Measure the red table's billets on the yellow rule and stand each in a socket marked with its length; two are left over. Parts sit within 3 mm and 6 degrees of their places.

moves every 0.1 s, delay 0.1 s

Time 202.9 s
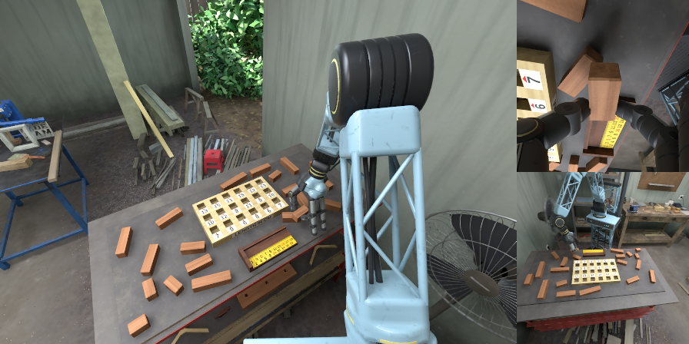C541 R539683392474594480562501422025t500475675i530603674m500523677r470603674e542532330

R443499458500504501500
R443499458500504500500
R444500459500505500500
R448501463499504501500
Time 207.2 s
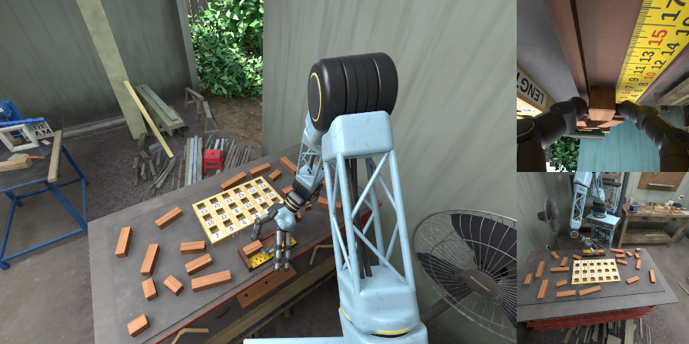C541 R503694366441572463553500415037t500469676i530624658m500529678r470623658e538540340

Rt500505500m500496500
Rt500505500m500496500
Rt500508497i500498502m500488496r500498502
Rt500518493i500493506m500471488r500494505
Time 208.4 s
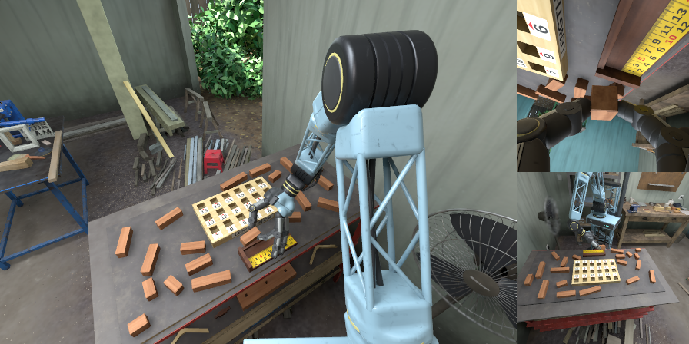C541 R499673368440571463570524433025t500476675i530606670m500524677r470607670e541531328

R477482512530463520500i500492504r500492504
R478495511530464519500
R478499511529465519500r500496502
R478500510529466519500i500497501r500496502
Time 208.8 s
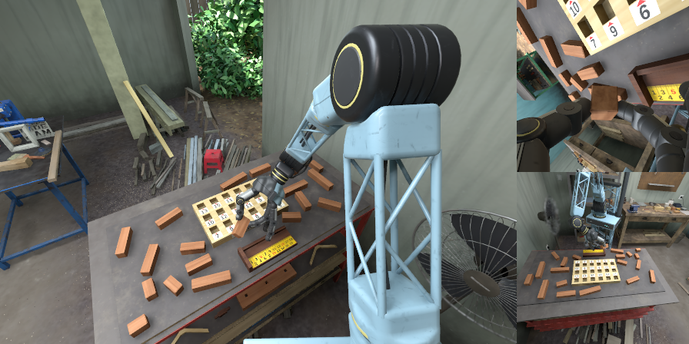C541 R489666373441571462578562494025t500476675i530597675m500524677r470598675e543528324

R478500511529466519500
R478500512530465519500
R478500511530465519500
R478500511530465519500
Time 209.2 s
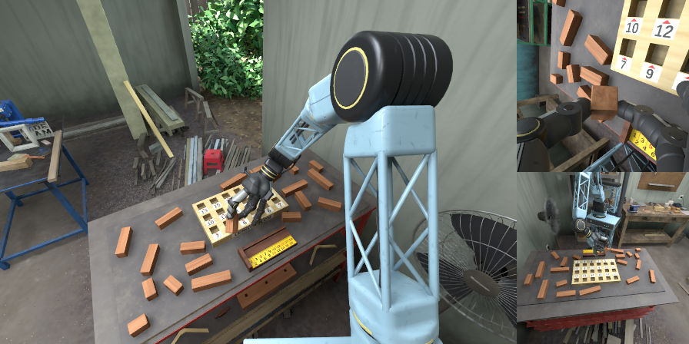C541 R480666377440571462547569555025t500476675i530595676m500524677r470595676e546531329

R479500511530465519500
R478500511531465519500
R478502512531464519500
R477504512531464519500
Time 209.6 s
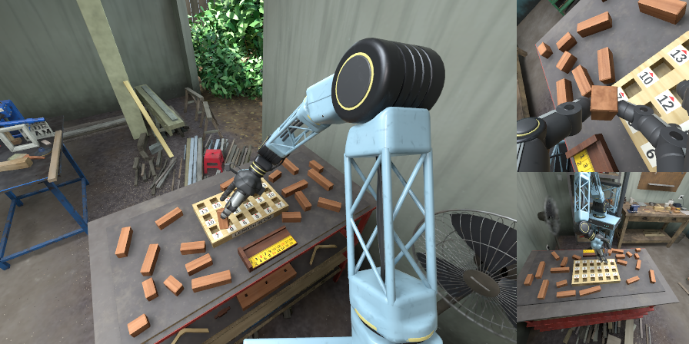C541 R470666382440571462492541591025t500476675i530595676m500524677r470595677e548534334

R480513510527469517500
R485525507521476513500
R491527505513485508500e501520521
R496521503505493504500e499514514
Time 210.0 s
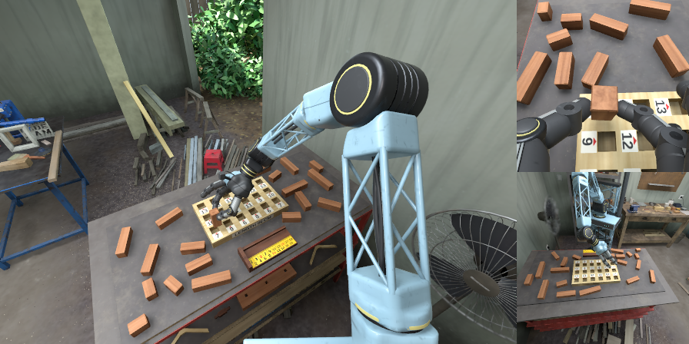C541 R463673386440571462449503586025t500476675i530595676m500524677r470595677e551542342

R499511500
hold
hold
hold
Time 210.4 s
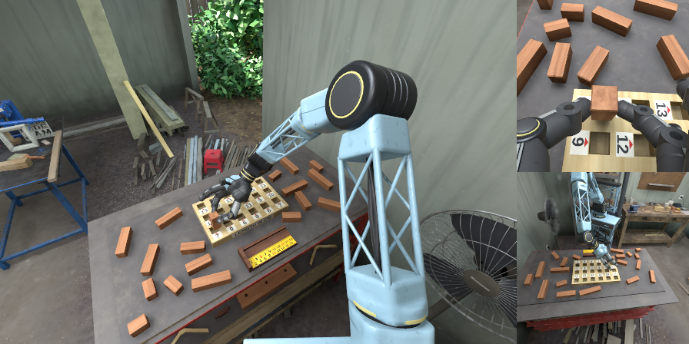C541 R462677386440570462446500584025t500476675i530595676m500524677r470595677e551546346

R499499499501501500500
R496500496502501501500
R494501493503501502500
R496503495
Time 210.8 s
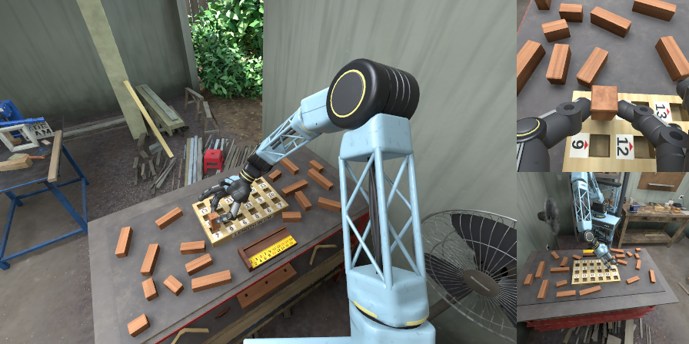C541 R461677385439571464447498585025t500476675i530595676m500524677r470595677e551545346

R499505498501501500500
R500505500
R500505500
R500505500
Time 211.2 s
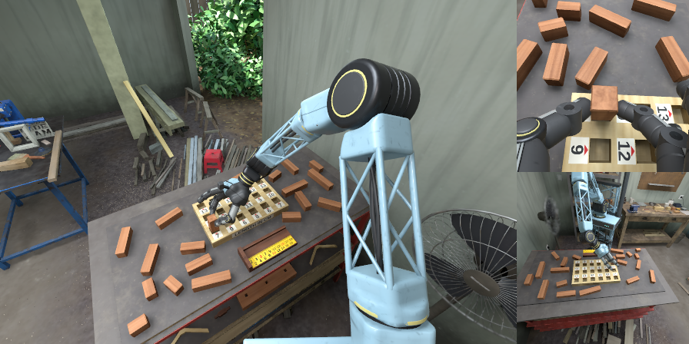C541 R461679384439571465448497585025t500476675i530595676m500524677r470595677e552545345

R500507500
R500508500
R500508500
R500505500
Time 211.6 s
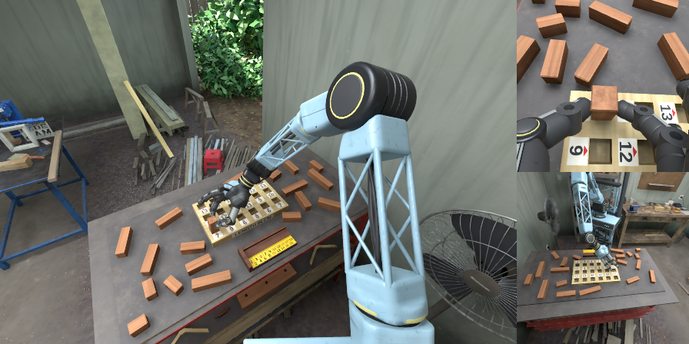C541 R460682384439571465448497585025t500476675i530595676m500524677r470595677e552547347

hold
hold
R501506500t500522491m500465484
R500512500t500507498m500487496
R500510500t500499500m500500501
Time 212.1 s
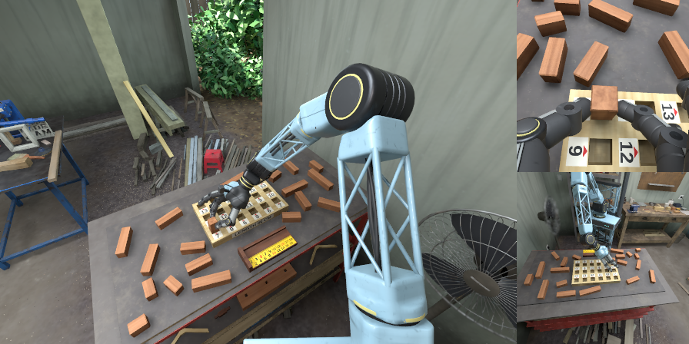C541 R460684384439571465448497585025t500476675i530595676m500524677r470595677e552548348

Rm500501500
hold
R500500500t500500499m500500499
R500494500t500497500m500502500
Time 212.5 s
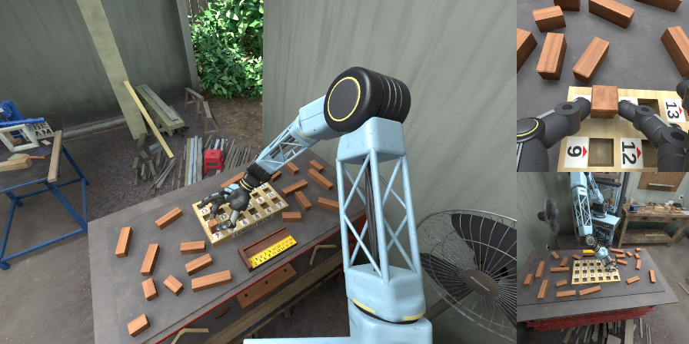C541 R460686384438571465448497585030t500474675i530595676m500527678r470595677e552550350

R500485500t500492500i500510495m500506500r500510495
R502475501t500488501i500519489m500509500r500517491
R506470503498502498500t500491501i500520488m500507500r500519489
R519478509494507492500i500518488r500516489
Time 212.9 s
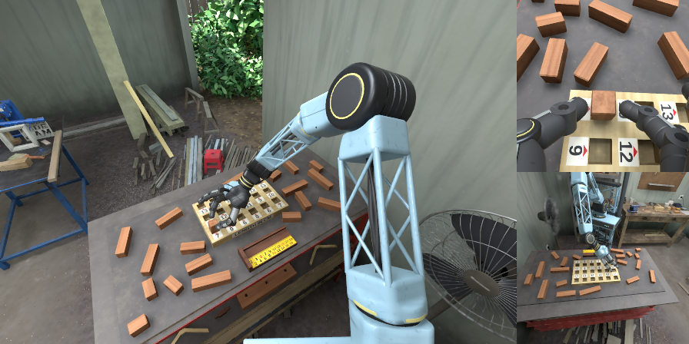C541 R461681384439571465448497585041t500468675i530604672m500532678r470603672e552546347

R533489517490513485500i500511492m500501500r500512490
R546497525486518479500i500507494r500510492
R555498530485522475500i500504496
R559499532486524473500r500504497
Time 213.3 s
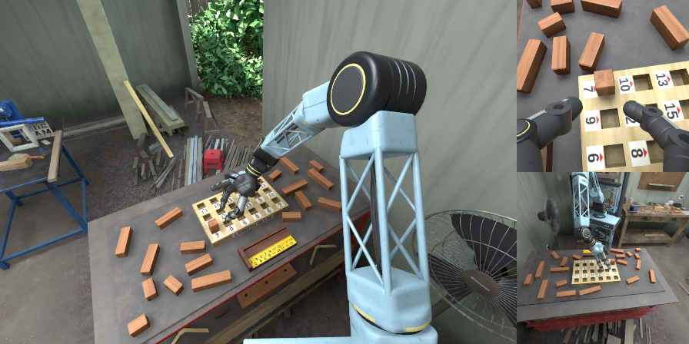C541 R473675391447577466464516592050t500463676i530621660m500535678r470621660e549540341

R560499531487526472500
R559499531488527472500
R559499532490527472500
R560500532492527472500
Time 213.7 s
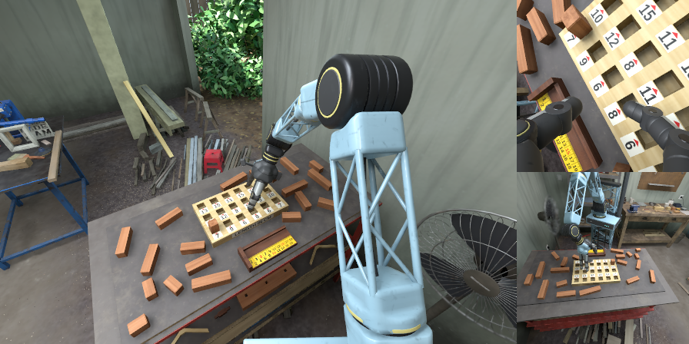C541 R497675404465587466510540591050t500463676i530624657m500535678r470625657e542540340

R560500532494528471500e477512509
R560501532496529471500
R558501532498529472500
R559504531500528473500
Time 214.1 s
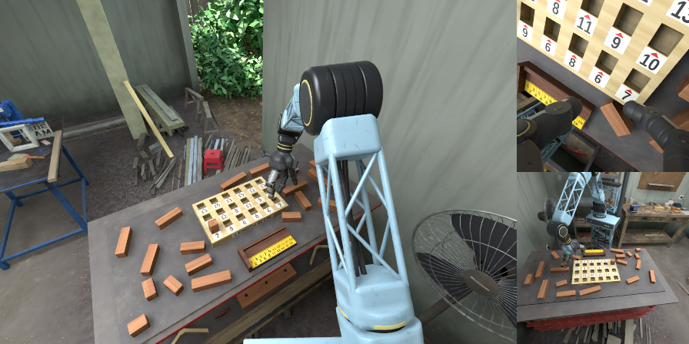C541 R522675417487593467559534573050t500463676i530624657m500535678r470625657e535545344

R557508530501527474500
R545520525502522478500
R533530518502516484500
R518528509501508491500
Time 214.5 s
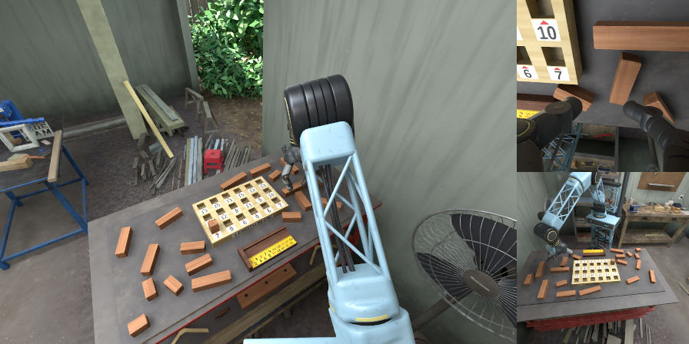C541 R545678429507594468589508544050t500463676i530624657m500535678r470625657e529555351

R508519503501503496500
R501509500
hold
hold
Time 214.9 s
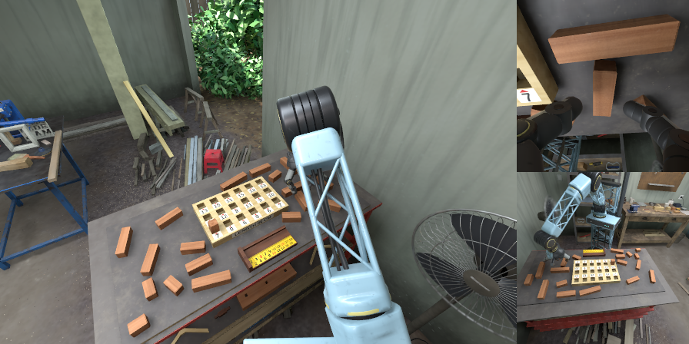C541 R549686431512594468593500537050t500463676i530624657m500535678r470625657e527561356

hold
R501504500t500502500m500499500
R502510501t500506500m500495500
R502518501t500509500m500492500
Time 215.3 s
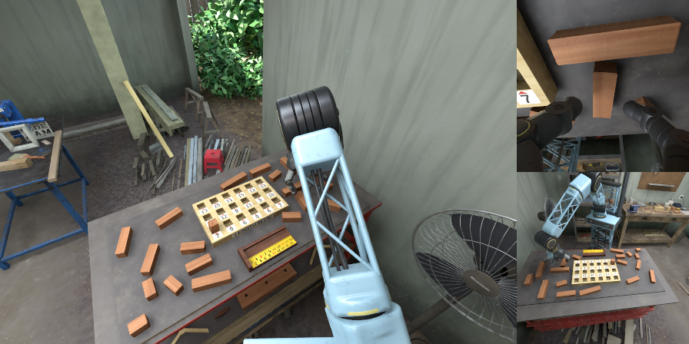C541 R549688431513594468593500537049t500463676i530624657m500535678r470625657e527561356

R501522501t500511500m500490500
R500520500t500505500m500490500
R500514500t500505500m500495500
R500507500t500501500m500499500
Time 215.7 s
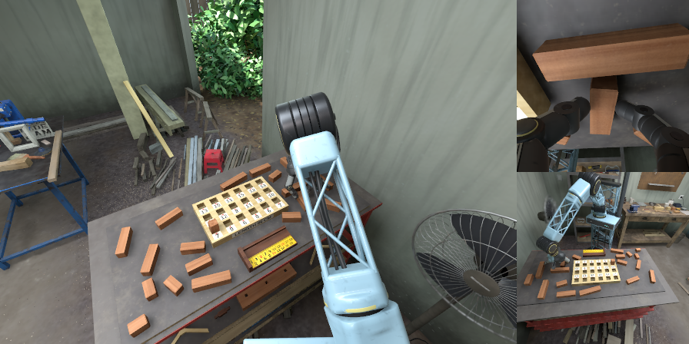C541 R550695432513594468593500537029t500472676i530624657m500525678r470625657e527565358

Rt500512496i500497503m500484494r500498502
Rt500523491i500495505m500467485r500495505
Rt500531486i500492506m500457477r500491508
R500500499t500529487i500492506r500491507
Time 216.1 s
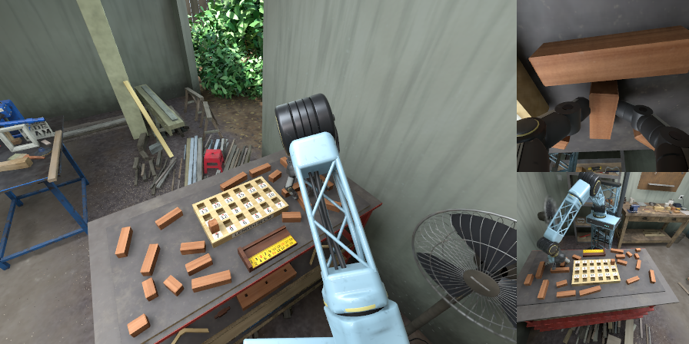C541 R550697432513594468593500537026t500475675i530621660m500523677r470621660e527566359

Rt500529487i500492506r500492506
R500498500i500492505r500492506
R500492500500501500500i500492505r500492505
R499483498500502500500i500492505r500492505
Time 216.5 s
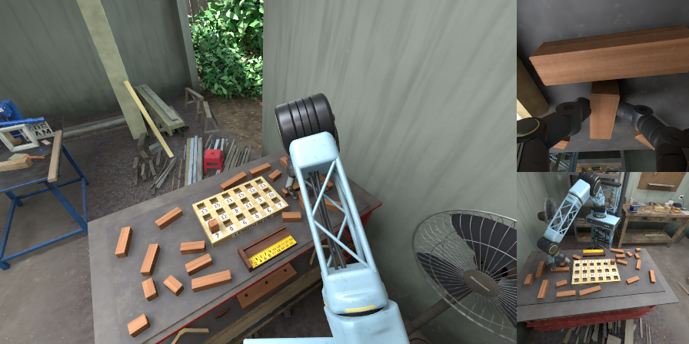C541 R550696432513594468593500537025t500475675i530610668m500523677r470611668e527566359

R492469487502507500500i500492505r500495503
R484460475503514500500i500492505r500494503
R473467459504524500500t500528488i500491504
R466484449504531500500
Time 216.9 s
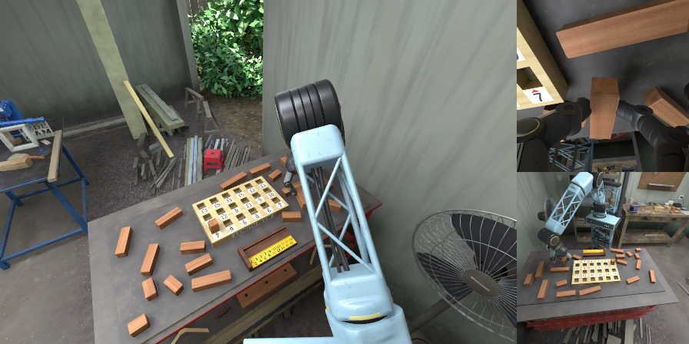C541 R545684425508595470597499524025t500475675i530601673m500524677r470603673e526556352

R461496443503535500500i500495502r500495502
R461498441502536501500
R461499441500537502500r500495502
R461500441499537502500
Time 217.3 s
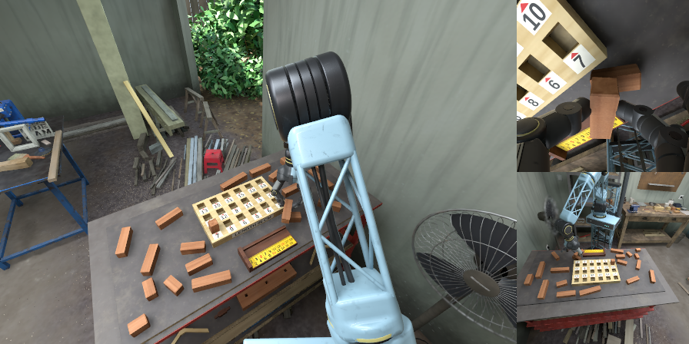C541 R530682401494596474597500474025t500475675i530595676m500524677r470597675e521540335

R460500441497536503500
R461500441496535503500
R466502447495532503500
R471507456495526503500e496488478
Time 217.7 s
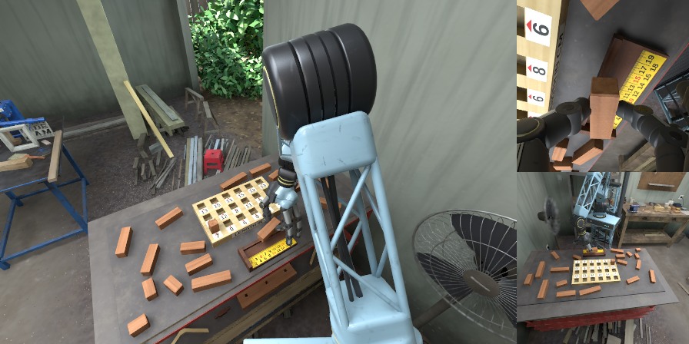C541 R513682377478595479571501430025t500475675i530595676m500524677r470595676e519529318

R481518472497517502500
R491527487498508501500
R497526497
R500518500
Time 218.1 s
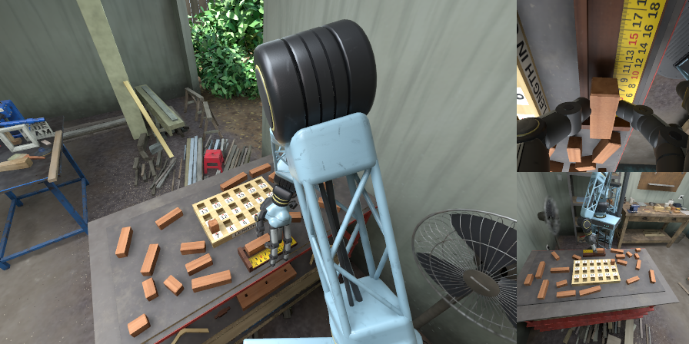C541 R506690367472594481554499416025t500475675i530595676m500524677r470595676e517528315

R500508500
hold
hold
hold
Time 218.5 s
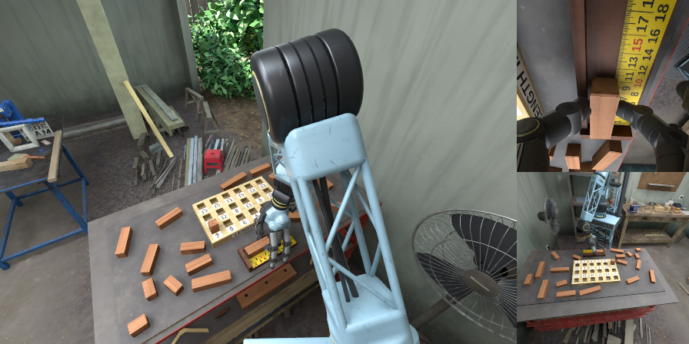C541 R506693367472594480555499416025t500475675i530595676m500524677r470595676e516531319

R497501500499500502500t500514495m500477491
R494501500498500503500t500499500m500499500
R495501500498500503500m500501500
hold
Rt500499500
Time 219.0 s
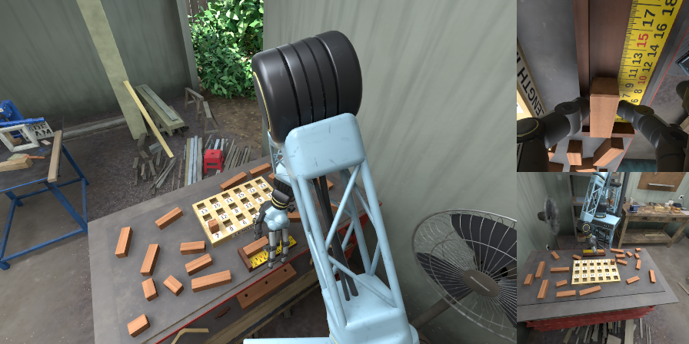C541 R505693367469593478555499416029t500474675i530595676m500525678r470595676e516531320

R501500500m500500499
R502500501498501503500t500496500m500503500
R505501502495501508500t500496500
R510502505491501516500e509520533
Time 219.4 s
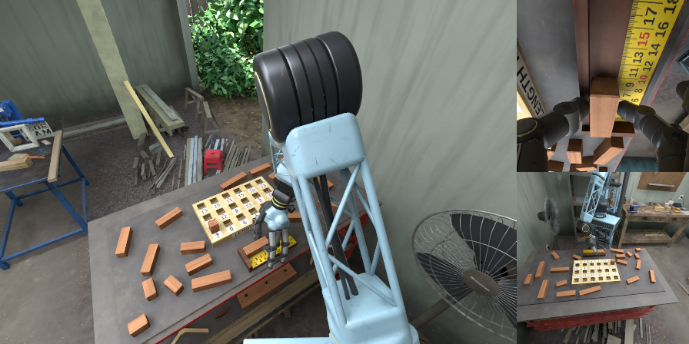C541 R505693367467592477555499416032t500472675i530595676m500527677r470595676e517532322

R513502507488501522500i500514493r500514493e505533545
R511502507489501520500t500499500i500517491m500501500r500520489e511532543
R508501505492501515500i500517490r500522486e518522532
R505500501496501508500t500499500i500516489r500515489
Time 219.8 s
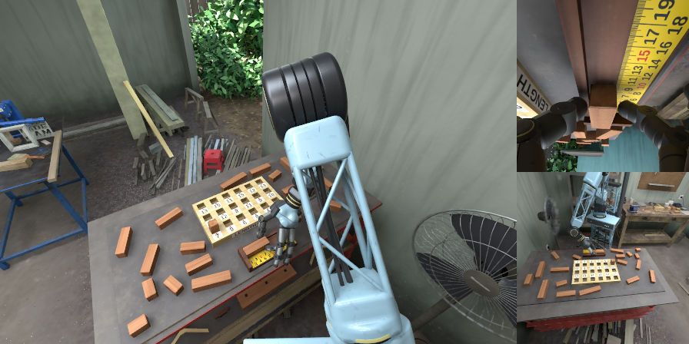C541 R508694369447577466553500415037t500469675i530606671m500529678r470607670e520542336

Ri500513490r500510492
R499500500499500501500i500509493r500506495
Ri500505496r500504497
hold
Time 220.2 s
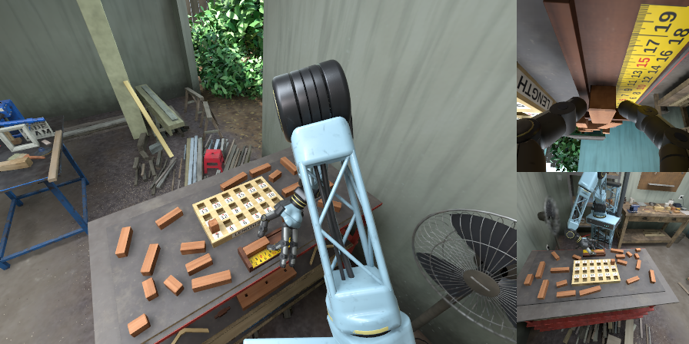C541 R509694369441572463553500415038t500468676i530622659m500529678r470622659e524545341

Rr500501499
Rt500504500m500496500
R501500499500499501500
Rt500504500
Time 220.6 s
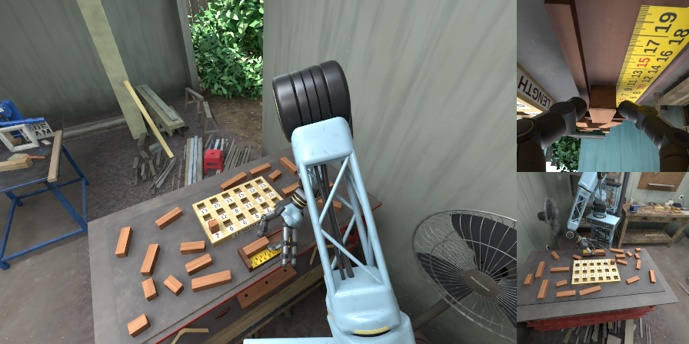C541 R509694369441571463553500415037t500469675i530625657m500529678r470624657e524545341

R500501500t500504500m500496500
Rt500504500m500496500
Rt500502499m500497499
Rt500513495i500497502m500479492r500495504
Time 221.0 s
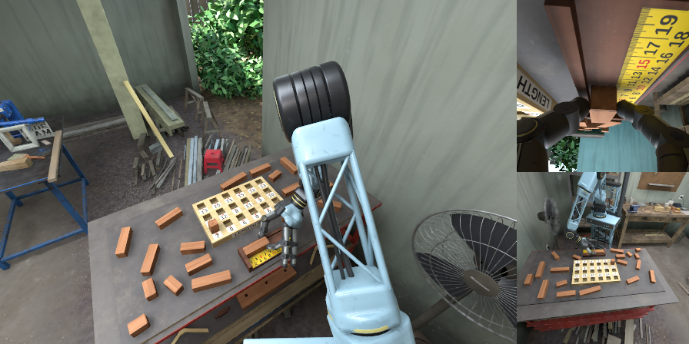C541 R509694369440571463553500415029t500473676i530625657m500525678r470625657e524545341

R500499500t500524490i500494505m500463482r500493506
R500495500t500529487i500493506m500457477r500492506
R501488501i500492506r500492506
R497470503505494503500i500492506m500457478r500492506
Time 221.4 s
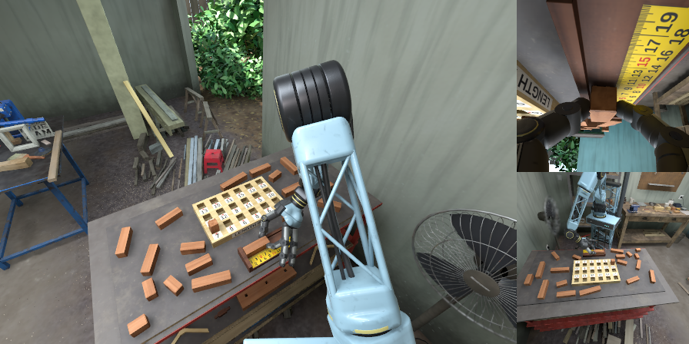C541 R509693369440571463553500416025t500475675i530619662m500523677r470617663e524545341

R491451507511486507500t500528488i500492506r500492505
R481437512520476513500i500492505m500457477r500492505
R472432516527468518500i500492505r500492505
R466437519531463520500i500493504r500492505
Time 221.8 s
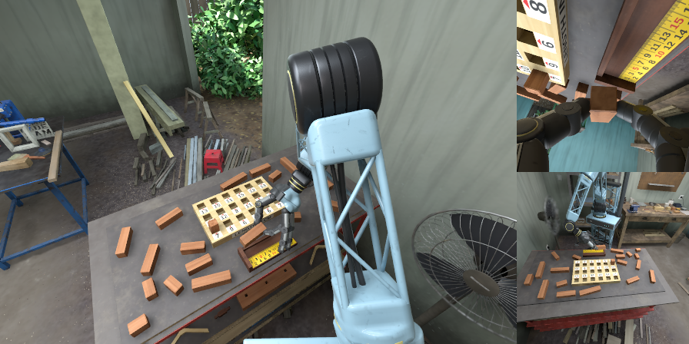C541 R504672373440571463571524433025t500475675i530608670m500523677r470607669e528535330

R465445519532461521500i500493504r500492505
R466464519532462521500i500494503r500492504e503493491
R468482519531463520500e499501502
R468495517530464520500i500496502
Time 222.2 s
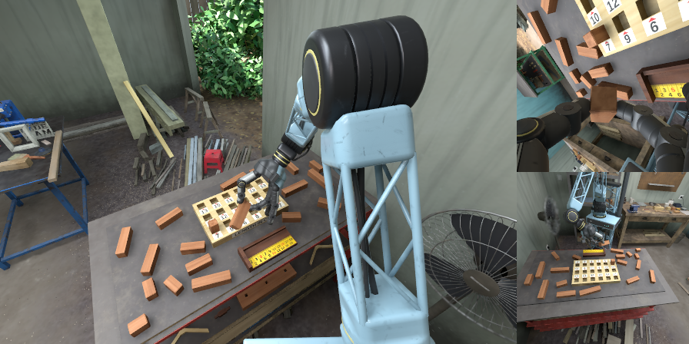C541 R490653381441571462577563498025t500475675i530600674m500523677r470598675e531527320

R469499517529465520500i500496502r500497501
R470500517530465520500
R469501518530465519500
R468501518530466519500
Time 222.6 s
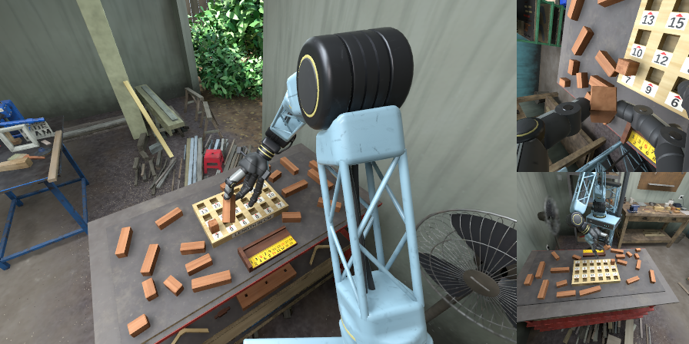C541 R477652388440571462542568560025t500475674i530596676m500523677r470594676e531530324

R469501518530466520500
R470502517530465520500
R470509517530466519500e496515518
R471518517529468518500
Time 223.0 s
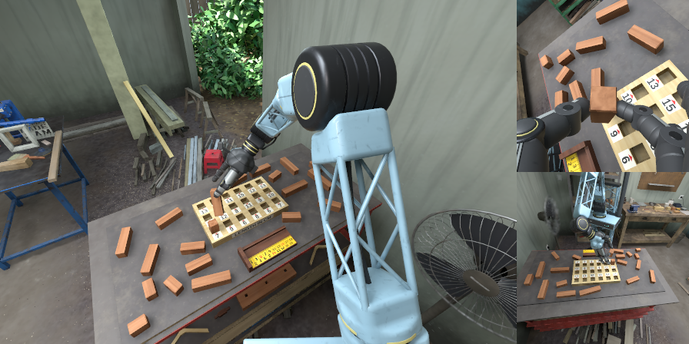C541 R464653395440570461487539591025t500475674i530596676m500523677r470594676e531535331

R474529514525472516500
R481539512519478512500
R489536507512487508500
R495524502
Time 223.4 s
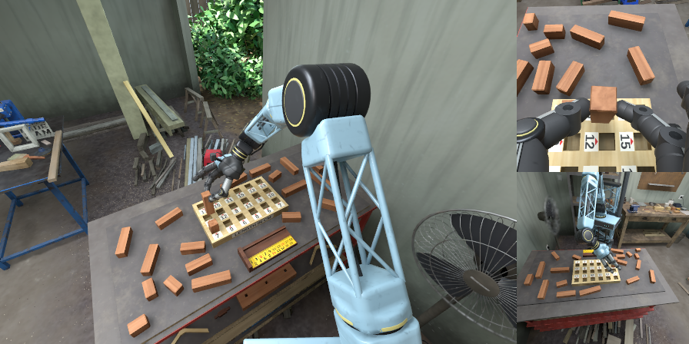C541 R454665401440570461448503585025t500475675i530596676m500523677r470594676e529544341

R500510500502499501500
hold
hold
R501500499500501500500
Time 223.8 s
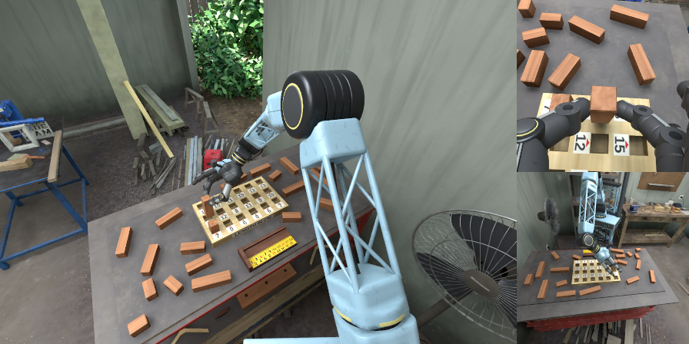C541 R453670401440570462446500584025t500475674i530596676m500523677r470594676e529547345

hold
R500500500
R497500498501501500500
R493501495502501500500
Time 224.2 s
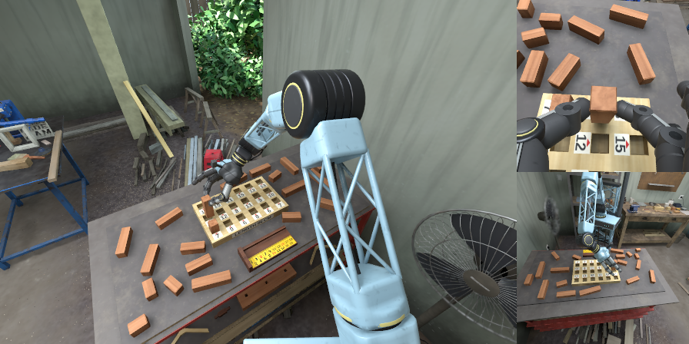C541 R453670401439570462447499585025t500475674i530596676m500523677r470594676e529547344

R493502495
R497504498501500500500
R500505500
R501504500
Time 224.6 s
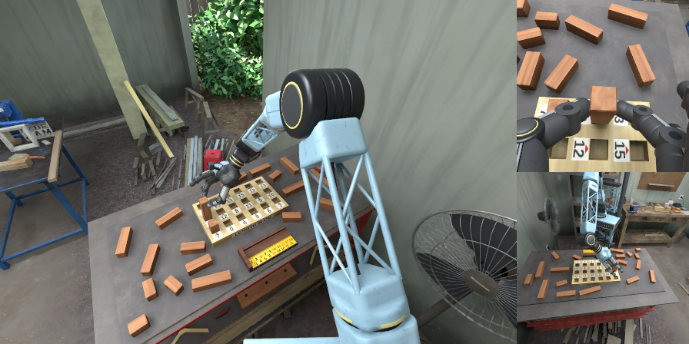C541 R451671400439571464447498585025t500475674i530596676m500523677r470594676e528546343

R500505500
R500506500
R500508500
R501508500
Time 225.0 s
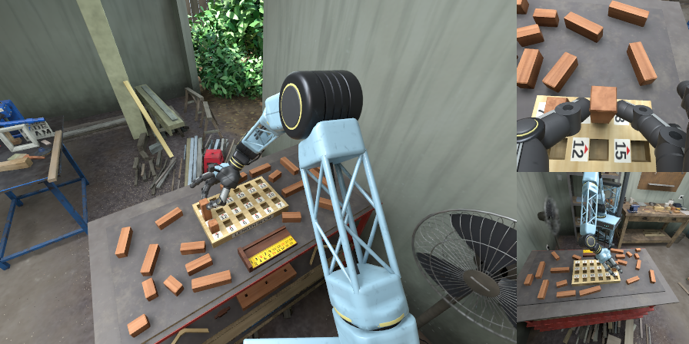C541 R451674399439571464447498585025t500475674i530596676m500523677r470594676e528547345

R501507500
hold
hold
hold
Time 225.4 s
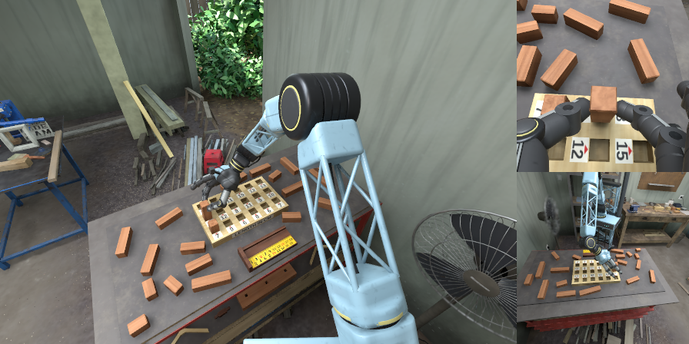C541 R451676399439571464447498585025t500475675i530596676m500523677r470594676e528549346

R500506500t500525489i500499500m500461480
R500511500t500512496m500481493
R500510500t500499500i500501500m500499500
Ri500501500m500501500
hold
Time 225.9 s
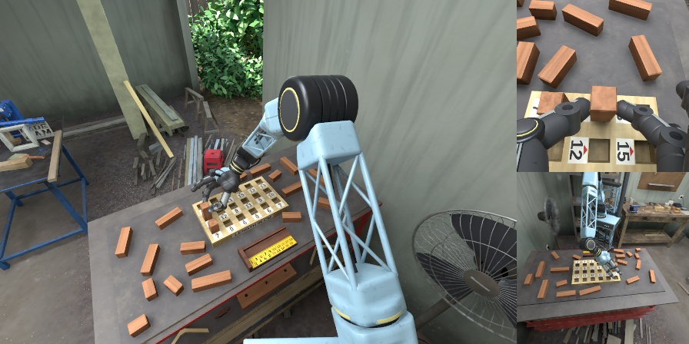C541 R451679399439571464447498585027t500474675i530595676m500524677r470594676e528550347

R500500500t500499500
R500493500t500498500m500501500
R500485500t500494500i500505497m500505500r500506497
R499475499500500499500t500489500i500516491m500511500r500518491e498486486
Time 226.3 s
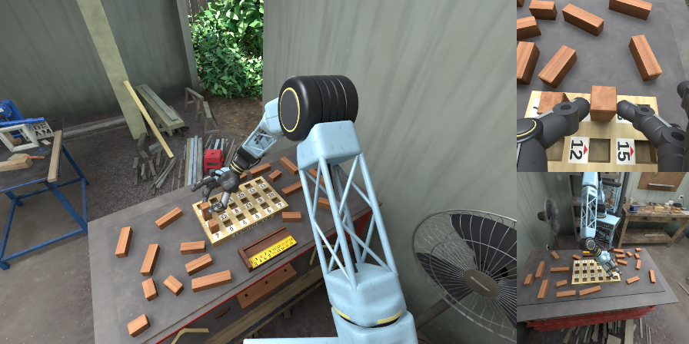C541 R451678399439571464447498585031t500472675i530596676m500526677r470594676e528550347

R498470496501501497500t500491501i500520487m500509501r500520489e495481480
R493477489502502490500t500495501i500516489r500518488e485477472
R488488480503504483500i500513490m500501500r500512491e475477466
R484497474504506477500i500509493r500510492e473478464
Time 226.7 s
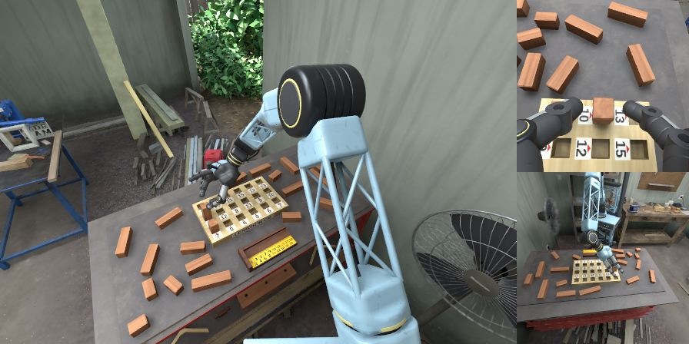C541 R450668398443575466449500586049t500463675i530614665m500535678r470614666e526543339

R482498472505507475500i500507495e477480465
R483498472506507474500e478484468
R482499472507507475500r500502498e476488470
R481499472508507475500e474492472
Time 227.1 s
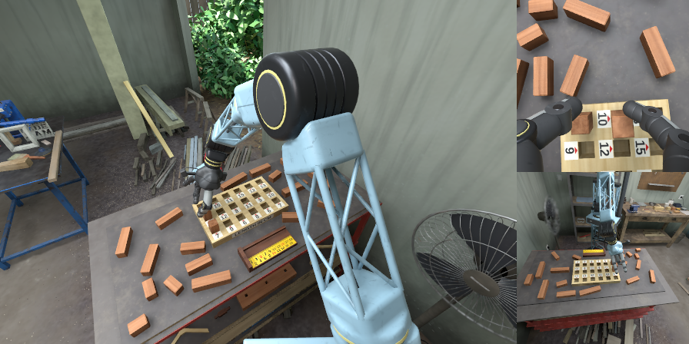C541 R444668387468591475459510591049t500463676i530624657m500535678r470623658e516535326

R482500472509508475500e472496475
R482500473509508476500e470500479
R482507472510508476500e466506484
R482517471511508475500e460515491
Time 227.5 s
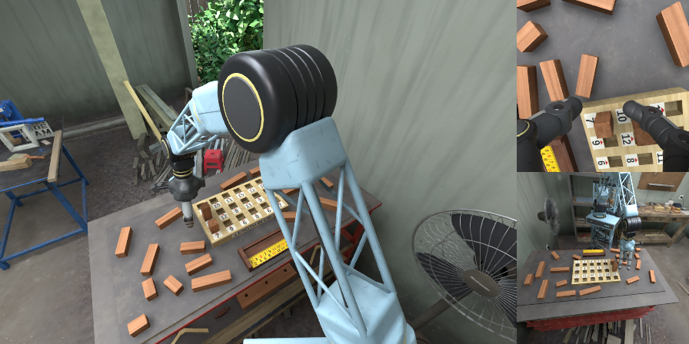C541 R438668376498599488473511596049t500463676i530625657m500535678r470625657e506533316

R482529472511508476500e456523496
R484539478510506481500e453529498
R490541484507504487500
R496530491504502493500
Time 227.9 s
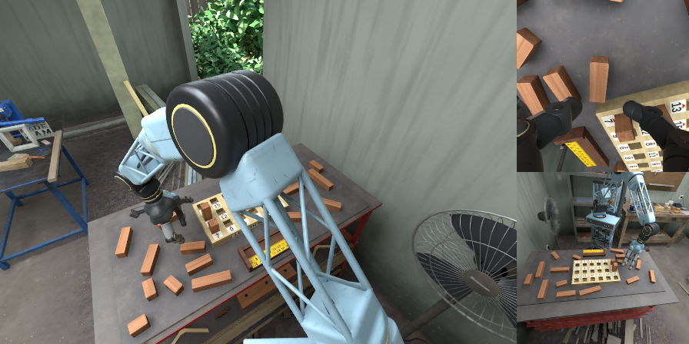C541 R432678366528596502486502599049t500463676i530625657m500535678r470625657e489541313

R499516497
R501506500
hold
hold
